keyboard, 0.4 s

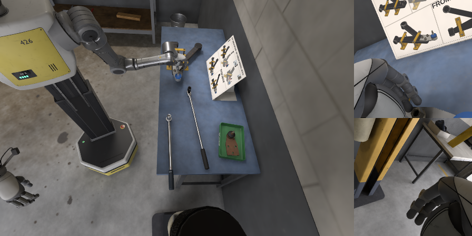R -578 831 87, 0 100 0, 60 0 -80, 43, tips 14 21 134, 25 81 135, 7 80 136, -11 81 131. L 91 925 966, 0 100 -2, -83 -1 -55, 24, tips 15 -30 134, 26 -71 135, 6 -70 135, -11 -43 71. Base. Camera 1025, 6 87 50, 100 -7 0

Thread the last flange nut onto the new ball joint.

L> s1 q48
